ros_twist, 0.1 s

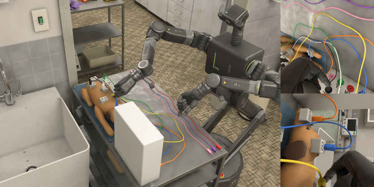R 709 -206 142, 49 -57 -66, 78 62 5, 2, tips 16 35 124, 17 58 126, 6 45 62, -10 43 55, -22 42 50. L 556 161 194, 85 23 -46, 9 81 58, 10, tips 15 -29 124, 15 -65 125, 6 -43 74, -10 -40 66, -21 -39 59. Base. Camera 1389 915 1141, -48 -64 -60, -81 58 4

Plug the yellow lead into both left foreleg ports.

right_twist: {linear: {x: -0.014, y: -0.019, z: 0.010}, angular: {x: 0.62, y: -0.02, z: -0.39}}
right_gripper: {position: 0.000}
right_thumb: {thumb_x: 0.000, thumb_y: 0.000, thumb_z: 0.000}
right_index: {index_x: 0.000, index_y: 0.000, index_z: 0.000}
right_middle: {middle_x: 0.000, middle_y: 0.000, middle_z: 0.000}
right_ring: {ring_x: 0.000, ring_y: 0.000, ring_z: 0.000}
right_little: {little_x: 0.000, little_y: 0.000, little_z: 0.000}
left_twist: {linear: {x: 0.000, y: 0.000, z: 0.000}, angular: {x: 0.00, y: 0.00, z: 0.00}}
left_gripper: {position: 0.010}
left_thumb: {thumb_x: 0.000, thumb_y: 0.000, thumb_z: 0.000}
left_index: {index_x: 0.000, index_y: 0.000, index_z: 0.000}
left_middle: {middle_x: 0.000, middle_y: 0.000, middle_z: 0.000}
left_ring: {ring_x: 0.000, ring_y: 0.000, ring_z: 0.000}
left_little: {little_x: 0.000, little_y: 0.000, little_z: 0.000}
cmd_vel: {linear: {x: 0.000, y: 0.000}, angular: {z: 0.00}}
